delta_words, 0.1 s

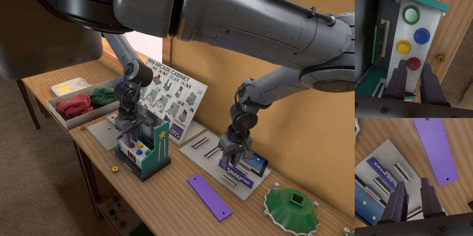R 217 587 529, 0 100 0, -95 0 -32, 25. L -146 600 638, 0 100 0, -66 0 -76, 25. Base. Camera 728, 3 60 80, 100 -6 0

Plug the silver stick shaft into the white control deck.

R right 0 L right 1 up 46 away 1 ccw 4 B500500500
